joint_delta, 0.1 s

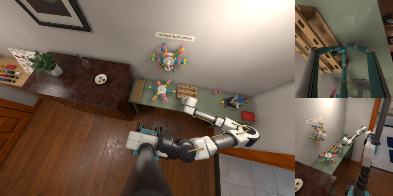R joints 93 71 -125 134 41 -59 -41, 502 -290 820, 38 0 -92, -47 86 -19, 21, tips 0 -17 200, 15 8 200, -15 9 200. Torso joints 351. Base. Camera 63 2 1851, 35 8 -93, 21 -98 -1

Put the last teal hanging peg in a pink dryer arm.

R500500500500500500500493t500504500i496498500m504498500 B500500500
